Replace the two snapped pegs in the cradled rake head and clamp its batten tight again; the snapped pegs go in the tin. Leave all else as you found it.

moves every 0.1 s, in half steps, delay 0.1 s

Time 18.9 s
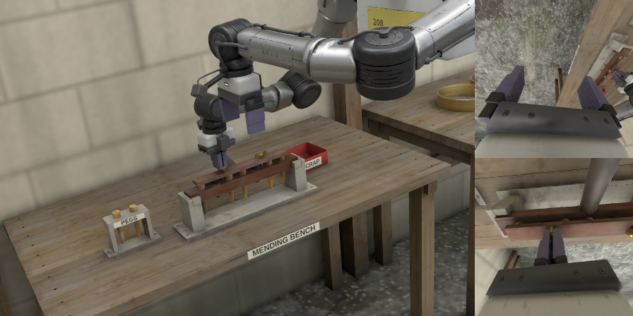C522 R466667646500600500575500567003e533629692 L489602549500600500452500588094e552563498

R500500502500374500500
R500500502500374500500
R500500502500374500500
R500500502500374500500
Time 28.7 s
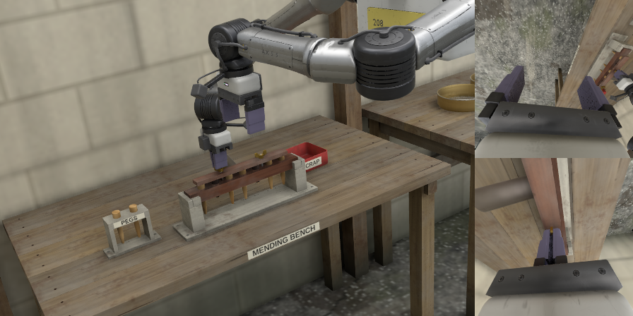C522 R467666646500600500557500418003e505593713 L489602549500600500452500588094e552563498

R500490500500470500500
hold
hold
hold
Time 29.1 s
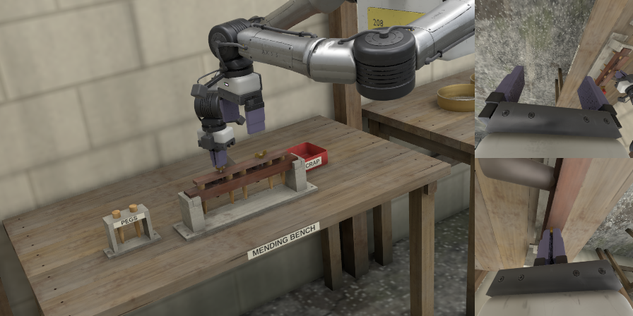C522 R467665646500600500581500442003e504591713 L489602549500600500452500588094e552563498

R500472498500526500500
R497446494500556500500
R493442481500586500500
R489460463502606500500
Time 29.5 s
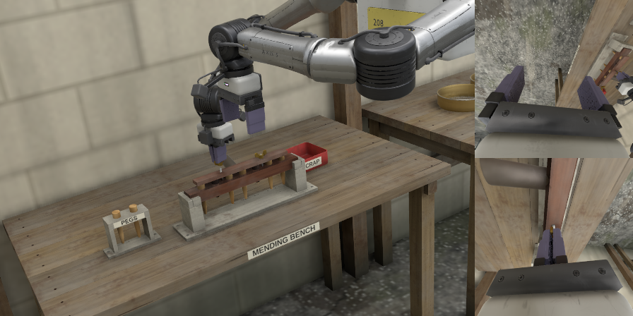C522 R466660645500600500569500428004e504589714 L489602549500600500452500588094e552563498

R485492438500616500500
R478520418500618500500
R475538409500620500500
R474542405500620500500
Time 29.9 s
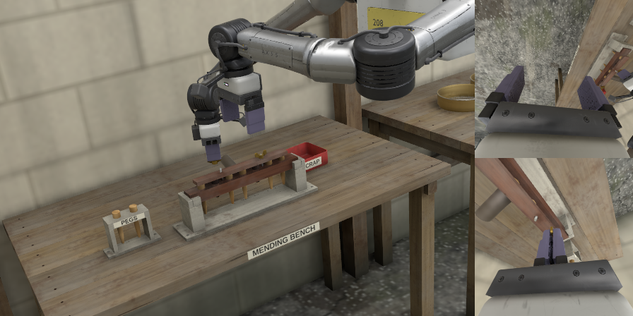C522 R463657634500600500497500400003e501597705 L489602549500600500452500588094e552563498

R474544405500620502500e505572392
R474546407500618502500
R477550410500618500500
R478554420500618500500
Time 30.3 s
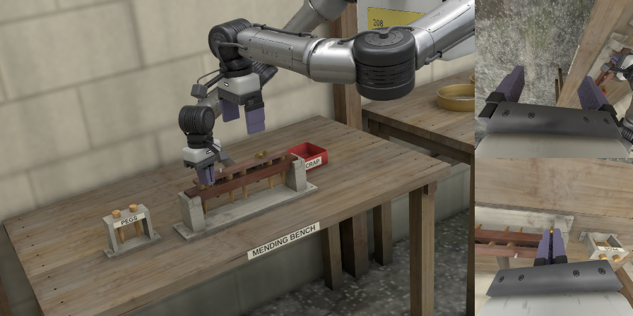C522 R458666614500600500423500436003e502611683 L489602549500600500452500588094e552563498

R483566440502620502500
R488580461502620502500
R495596480500620502500
R497604494500616502500
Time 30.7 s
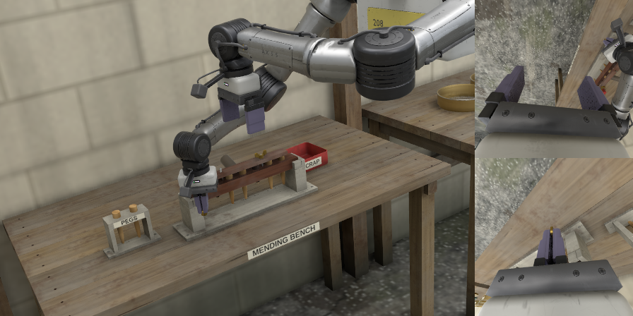C522 R454679601501600500401500516003e506620663 L489602549500600500452500588094e552563498

R500602502500610502500
R499590504500598502500
R499564504500564502500
R498538502500528502521
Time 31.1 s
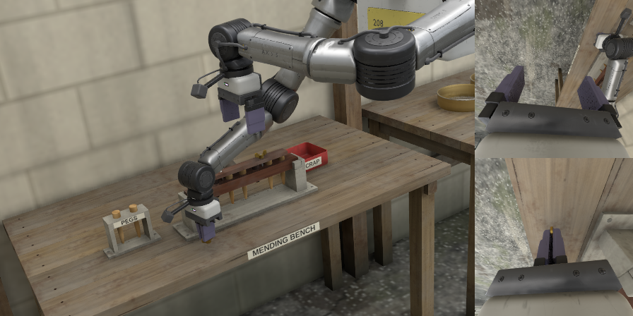C522 R454699600500600500441500581003e512624650 L489602549500600500452500588094e552563498

R498518502
hold
hold
R498500500500500500500
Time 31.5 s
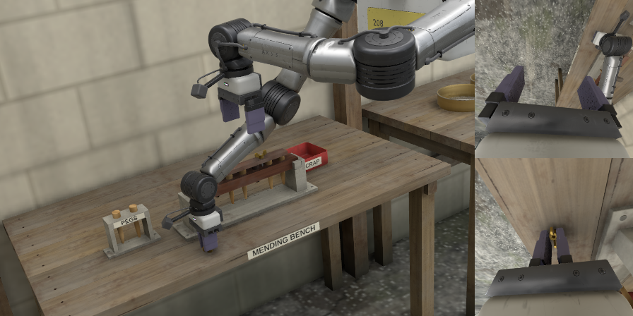C522 R454705600500600500452500588017e513624646 L489602549500600500452500588094e552563498

hold
hold
hold
R500468502500518500500
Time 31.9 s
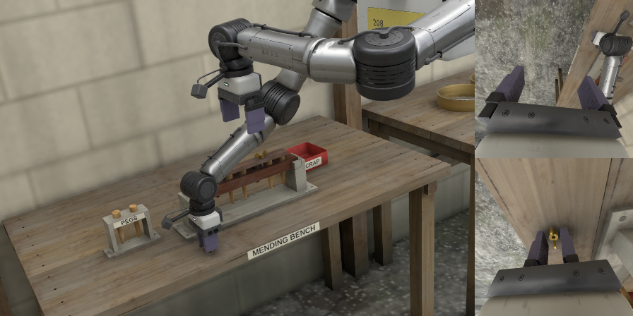C522 R454705600500600500452500588024e512624646 L489602549500600500452500588094e552563497

R505434505500542500500
R513412520500576500500
R525408535500606500500
R536414553500620500500
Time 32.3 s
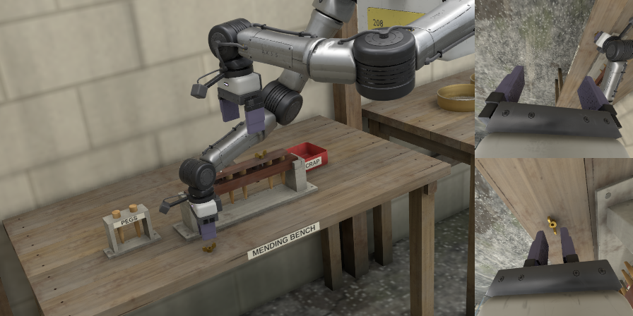C522 R455694602500600500478500598024e516627653 L489602549500600500452500588094e552563498

R546426566500622498500
R554440579502618498500
R561450586502614498500
R563456590502610500500
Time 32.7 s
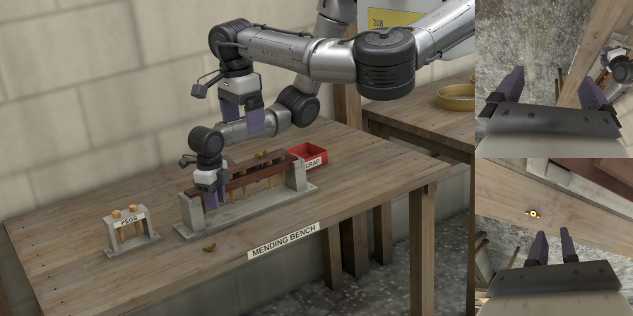C522 R463677615500600500559501581024e530635663 L489602549500600500452500588094e552563497

R564460592500610500500
R563460590500608500500
R563460590502608498500e588516491
R563460590502608498500e582510482
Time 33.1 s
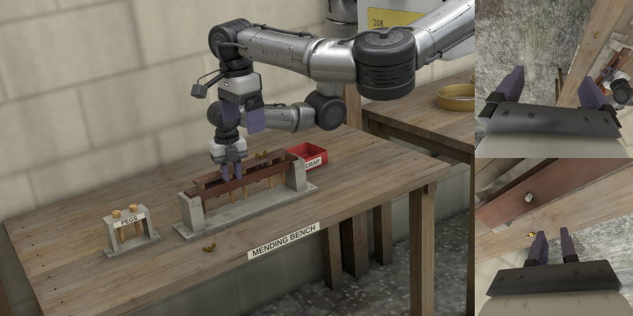C522 R476668633499600499599501517024e550641665 L489602549500600500452500588094e552563497

R561462588500606498500e573506488
R555470577500594500500e550500553
R546476568502580500500e528488611
R542480565502572498500e524482614
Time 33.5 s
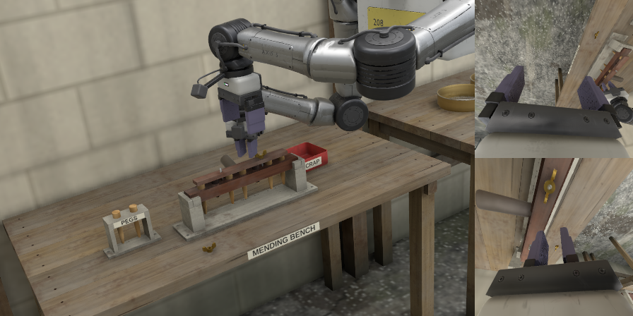C522 R489661650499600499585500447024e564642667 L489602549500600500452500588094e552563498

R536490551500562498500e533486560
R530502538500550498500e538500501
R517506522500530500500e529504478
hold
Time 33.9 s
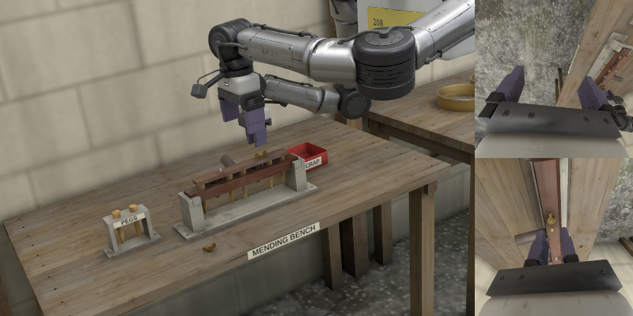C522 R496658661500600500553500415024e570640681 L489602549500600500452500588094e552563498

hold
hold
R500516500e505504481
R500532500500500498500e513506464
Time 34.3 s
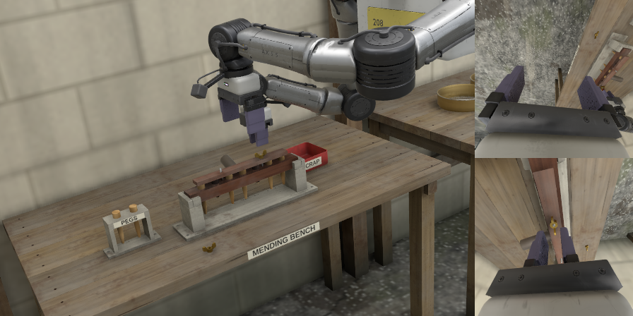C522 R497659662499600500549500413024e572640679 L489602549500600500452500588094e552563498

R500540498e516506455
R500534500500500500476e514504460
R500524502e510504474
R500512500
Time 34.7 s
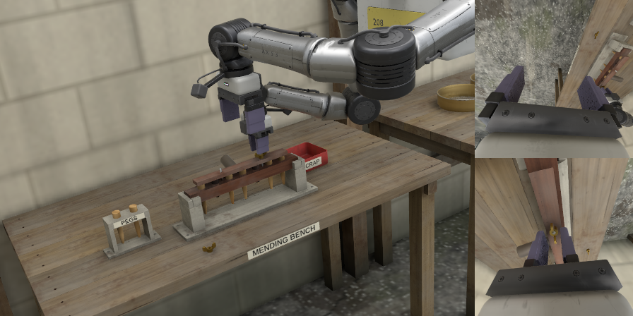C522 R497666662500600500549500413024e575641671 L489602549500600500452500588094e552563498

hold
hold
R500500500
hold
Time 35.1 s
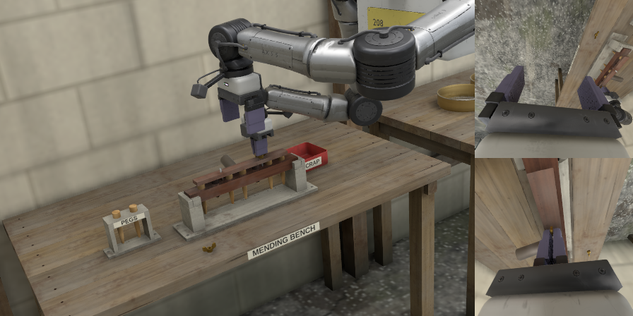C522 R497667662500600500549500413004e575642670 L489602549500600500452500588094e552563498

hold
hold
R500500500500450500500
R500500500500400500500e489484594
R500500502500376500500
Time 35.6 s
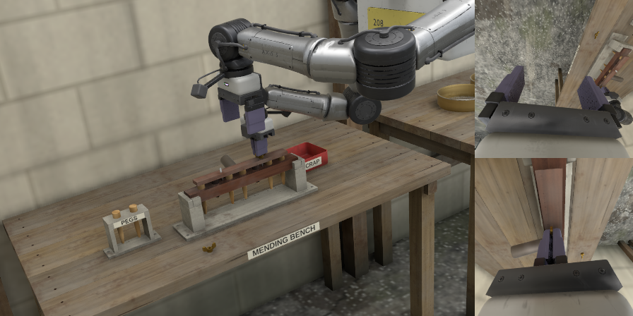C522 R497667662500600500567500426003e575641673 L489602549500600500452500588094e552563498

R500500502500376500500e473466619
R500500502500374500500
R500500502500372500500
R500500502500374500500
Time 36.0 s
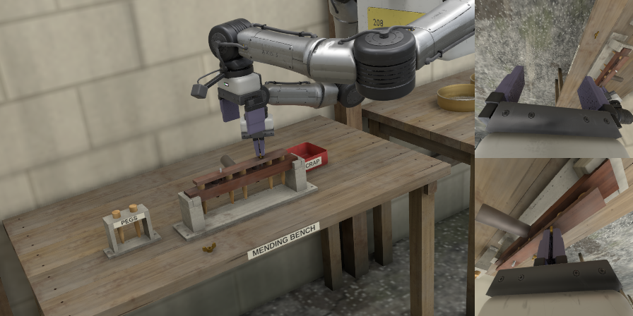C522 R497667662500600500600500506003e570635696 L489602549500600500452500588094e552563497

R500500502500374500500e445440595
R498500502500374500500
R498500502500374500500
R498500502500374500500
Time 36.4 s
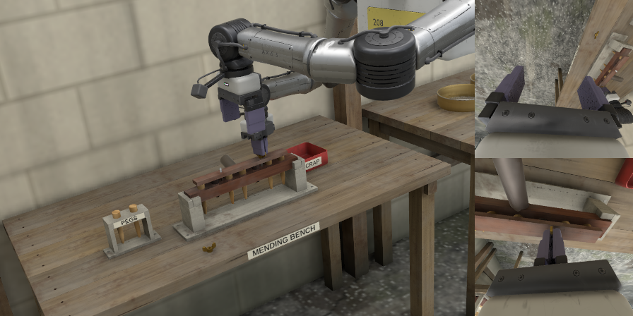C522 R497667662500600500558500581003e559623715 L489602549500600500452500588094e552563497

R498502502500372500500
R498502500500374500500
R498500500500374500500
R498500500500374500500
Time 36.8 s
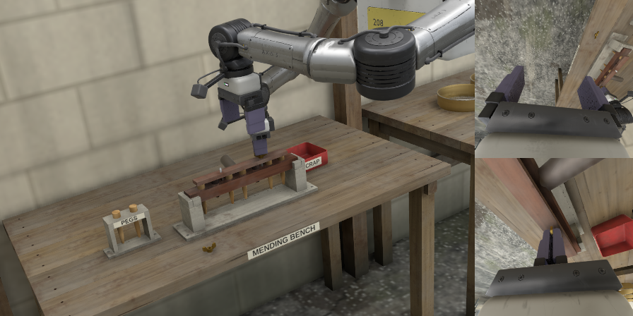C522 R497667662500600500472500596003e546610727 L489602549500600500452500588094e552563498

R498500500500374500500
R498500500500374500500
R498500500500374502500
R498500500500374502500
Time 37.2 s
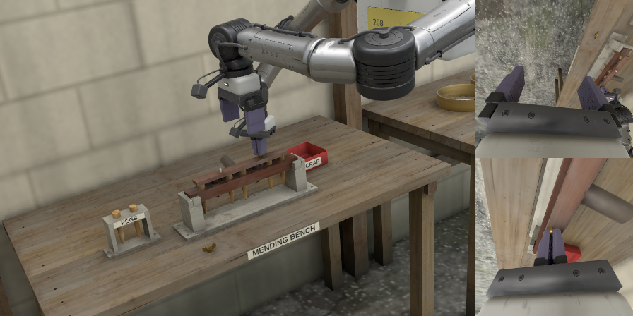C522 R497667663501600500408501539003e534597732 L489602549500600500452500588094e552563498

R500500500500374500500
R500500500500374500500
R500500500500374500500
R500500500500374500500
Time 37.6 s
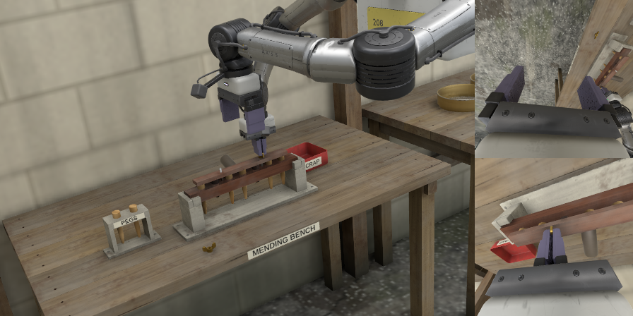C522 R497667662500600500412500452003e525589732 L489602549500600500452500588094e552563498

R500500500500374500500
R502500500500374498500e486486498
R502500500500374498510
R502500502500374498507
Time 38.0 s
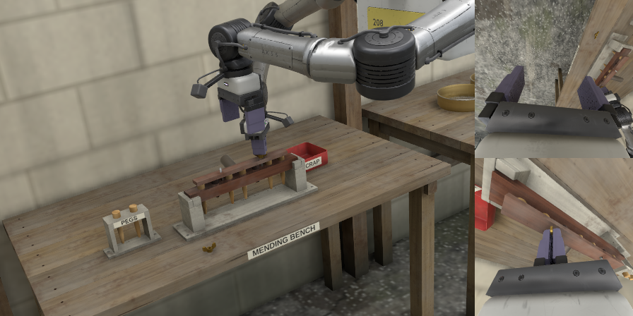C522 R496667662500600500483500401003e521585732 L489602549500600500452500588094e552563498

R502500502500382498500
R502500502500424498500
R500500502
hold
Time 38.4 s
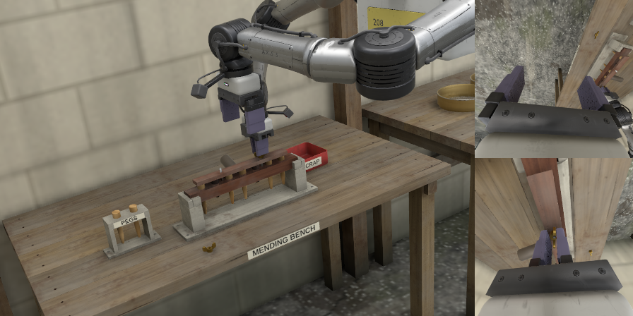C522 R497667663500600500548500412011e518582731 L489602549500600500452500588094e552563498

R498500500500500500500
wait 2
R498488500500528500510
R498478500500560500500
R500482500500590500500
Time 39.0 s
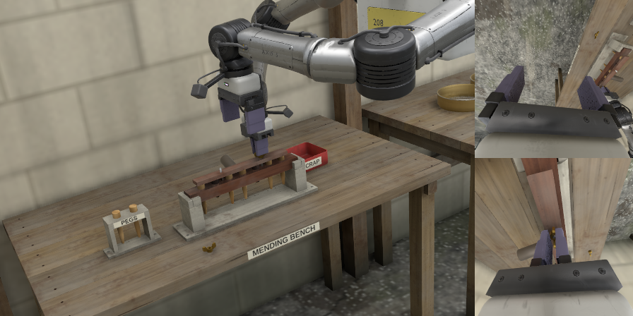C522 R497666662500600500543500410010e518582731 L489602549500600500452500588094e552563498

R502494500500610500500
R502500500500622500500
R500500500502626500500e519520503
R500500500502624500500
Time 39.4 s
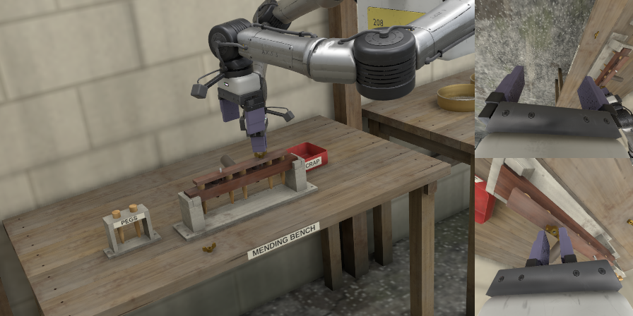C522 R497664663500600500471500404021e520582733 L489602549500600500452500588094e552563498

R500500500500624500500
R500500500500624502500
R500500500502624500500
R500500498500626500500e530534500
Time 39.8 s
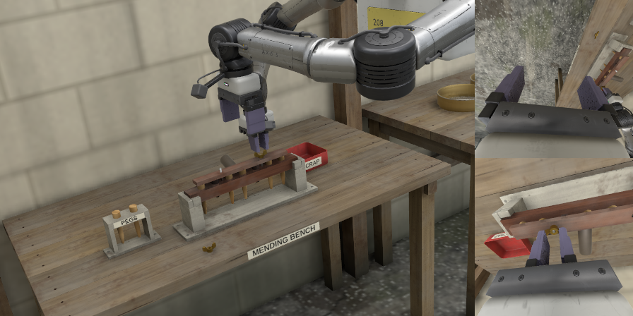C522 R497664663500600500407500462021e524586733 L489602549500600500452500588094e552563497

R500500498500626500500
R502502500500624500500
R500500500502624500500
R500500500502624500500e547550489
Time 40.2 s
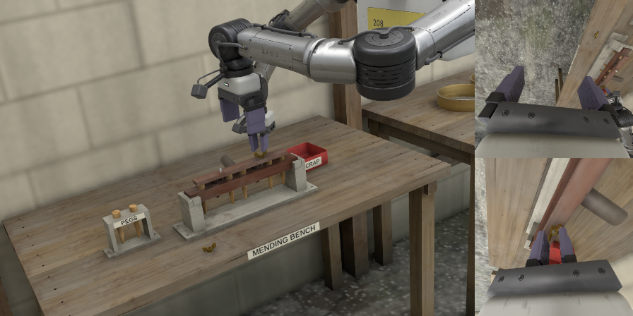C522 R497664662500600500413500548021e531593733 L489602549500600500452500588094e552563497

R500500500500624500500
R502502500500624500500
R500500500502624500500
R500500500502624500500
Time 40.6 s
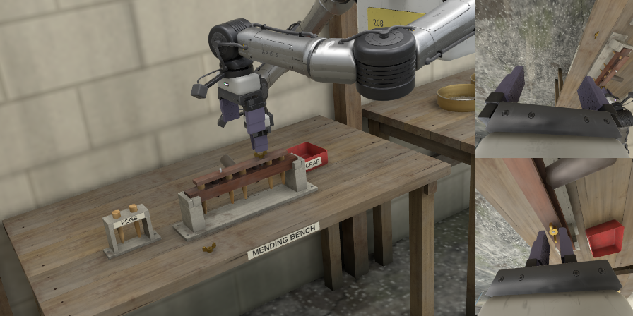C522 R497664663500600500483500598021e541604730 L489602549500600500452500588094e552563497

R500500500500624502500
R500502500500624502500
R500500498500624500500
R500500498502624500500
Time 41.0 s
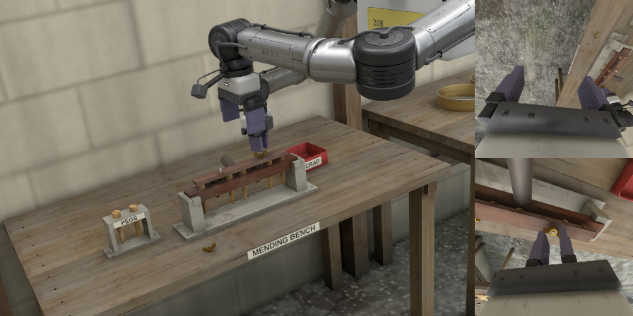C522 R497664663500600500565500576021e554618721 L489602549500600500452500588094e552563497

R500500498502624500500
R500500498500624500500
R500500500500624500500
R500500500502624500500
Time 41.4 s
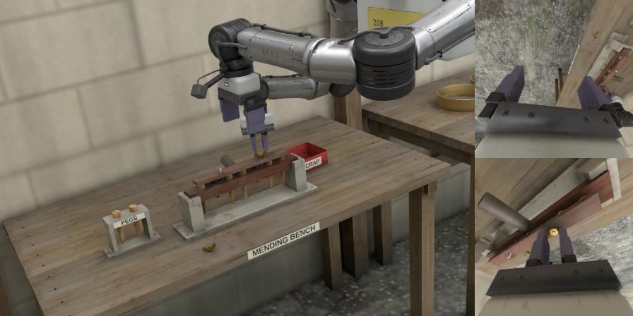C522 R497664662500600499600500496021e566631704 L489602549500600500452500588094e552563498

R498502498502620500500e532538396
R498510498502602500500
R498516500502578502480e520520416
R500516500502544502500e517514435
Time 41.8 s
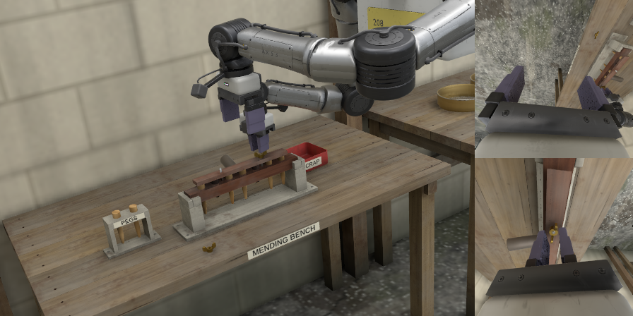C522 R497665662501600499564499424021e573639683 L489602549500600500452500588094e552563498

R500510498e508506460
R498504500e502502486
hold
hold
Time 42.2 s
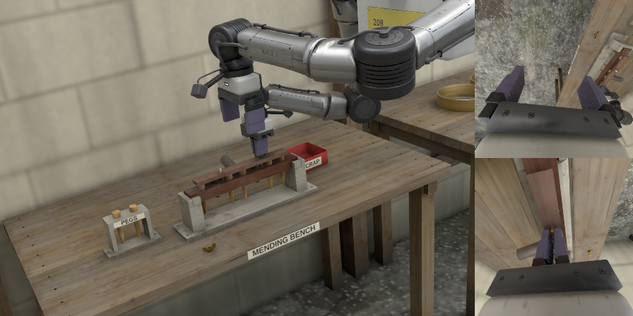C522 R497667663500600500548500412004e575641674 L489602549500600500452500588094e552563498

hold
hold
hold
R500500500500450500500
R500500500498400500500e483480593
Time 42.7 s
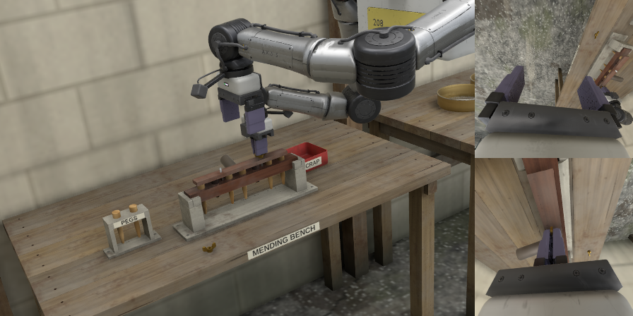C522 R497667662500600500550500414003e575641674 L489602549500600500452500588094e552563498

R500500502498376500500
R500500502500374500500e466460614
R500502500500374500500
R500500500500374500500
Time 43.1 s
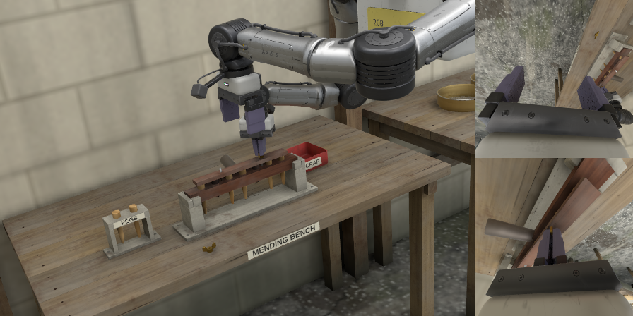C522 R497667662500600500599500483003e571636694 L489602549500600500452500588094e552563498

R500500500500374500500e447444596
R500500502500374500500
R500500502500374500500
R500500500500374500500
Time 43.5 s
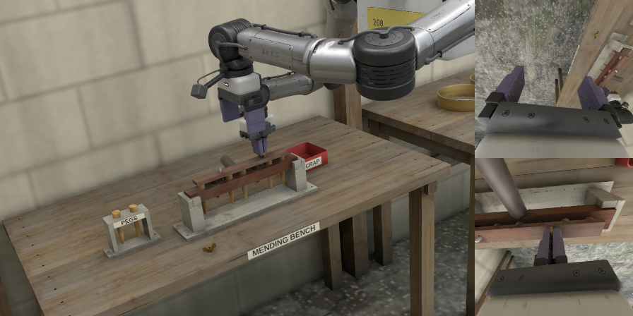C522 R497667662500600500575500566003e560624714 L489602549500600500452500588094e552563497

R500500502500372500500
R500500502500374500500
R500500502500374500500
R500500502500374500500
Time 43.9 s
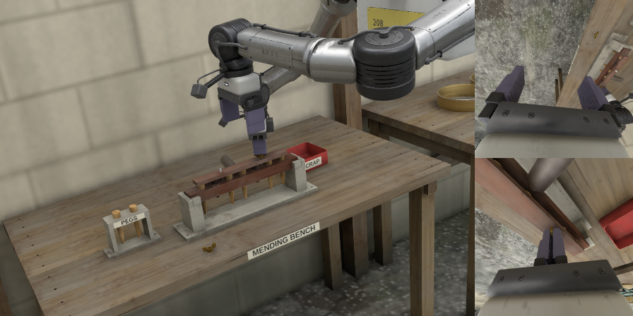C522 R497667662500600500495500600003e547611726 L489602549500600500452500588094e552563497

R500500502500374500500
R500500502500374500500
R500500502500374500500
R500500502500374500500
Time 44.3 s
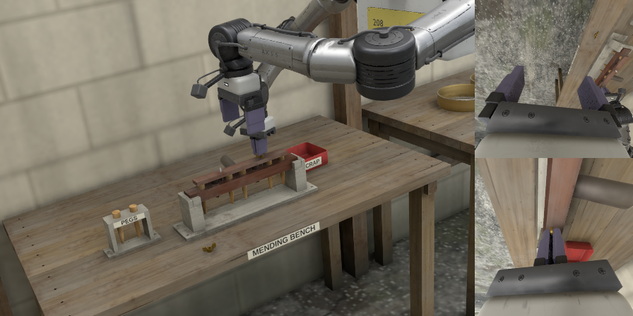C522 R497667662500600500419500558003e535598731 L489602549500600500452500588094e552563498

R500500502500374500500
R500500502500374500500
R500500502500374500500
R500500502500372500500
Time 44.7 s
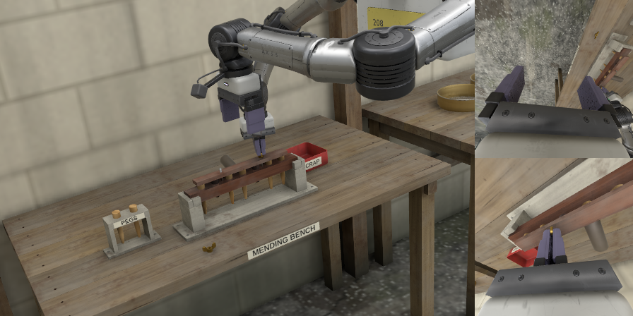C522 R497667662500600500404500473003e526590732 L489602549500600500452500588094e552563498

R500500502500372500500
R500500502500374500500
R500500502500374500500
R500502502500374500510
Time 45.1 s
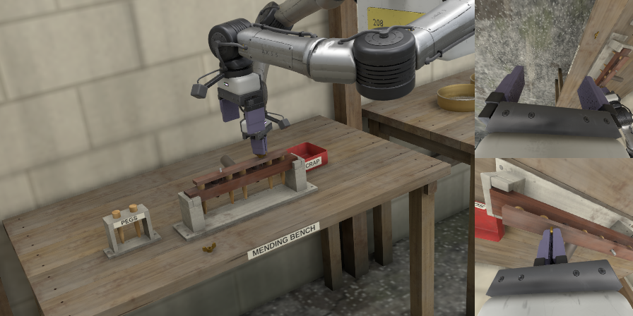C522 R497667662500600500462500408003e521585732 L489602549500600500452500588094e552563498

R500502502500374500507
R500502502500382500500
R500500500500424500500
R500498500500470500500
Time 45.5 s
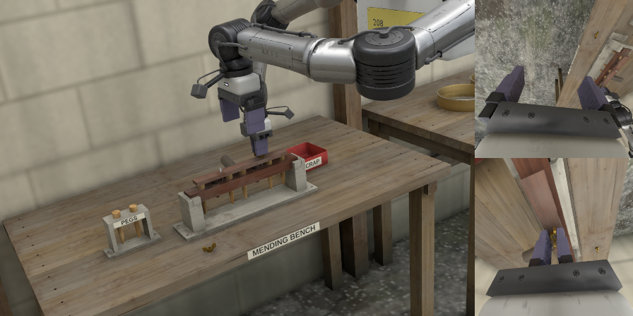C522 R497667663500600500544500410014e518582731 L489602549500600500452500588094e552563498

R500498500500494500500
hold
R498500500
hold
hold
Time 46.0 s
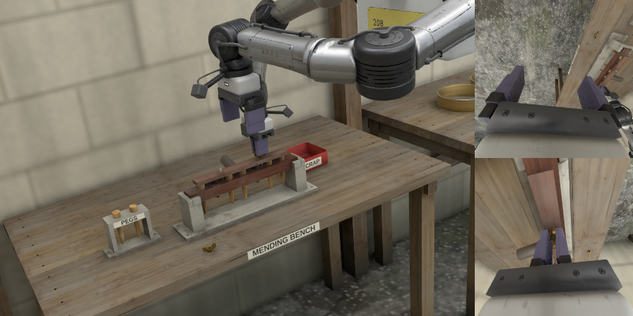C522 R497667662500600500549500413011e518581731 L489602549500600500452500588094e552563498

R498488500500528500510
R498478500500560500500
R500480502502590500500
R502492500502610500500e515512504
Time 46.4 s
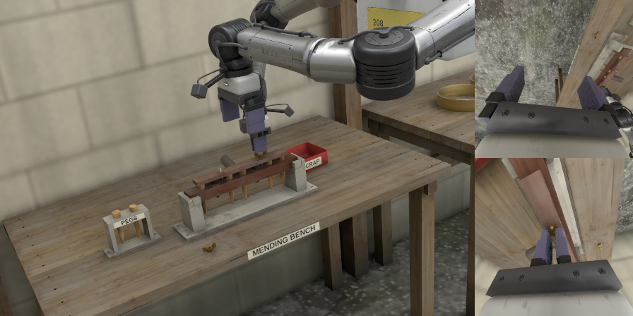C522 R496664663500600500523500403010e518580732 L489602549500600500452500588094e552563498

R502500500500622500500
R502502500500626500500
R500502500500624500500
R500500498500624500500
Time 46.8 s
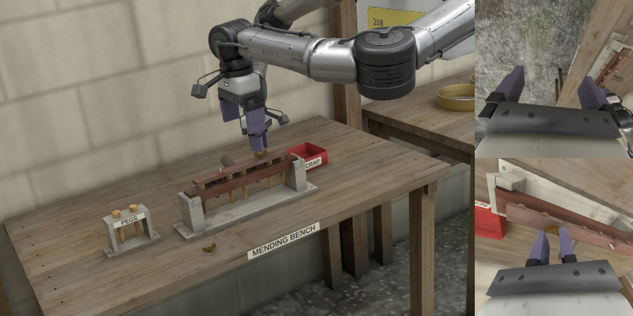C522 R497664663500600500441500419021e521583733 L489602549500600500452500588094e552563497

R500500500502626500500
R500500500502626500500
R500502500500624500500e529530502
R500500500500624500500
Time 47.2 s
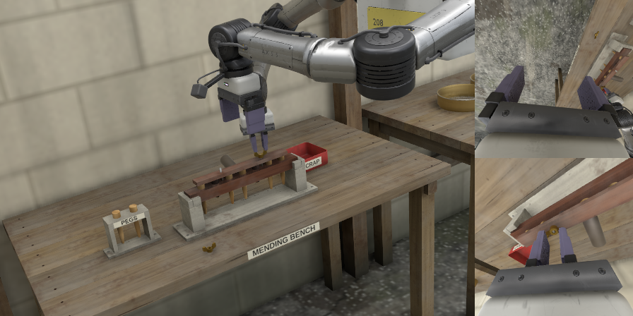C522 R497664662500600500400500495021e524587733 L489602549500600500452500588094e552563498

R502500500500624500500
R500500500502624500500
R500500500502624500500e543546492
R500500500500624500500
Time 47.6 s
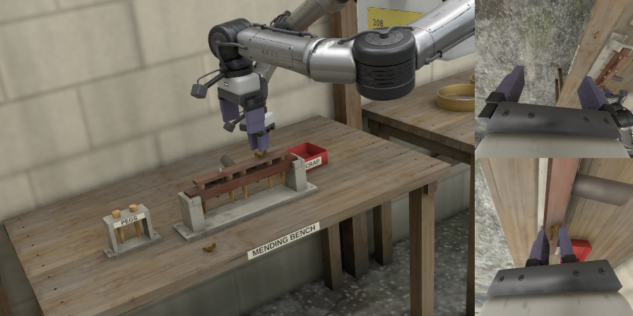C522 R497664663500600500433500574021e531593733 L489602549500600500452500588094e552563497

R500500500500624500500
R500502500502624500500
R500502498502624500500
R502500498500624502500
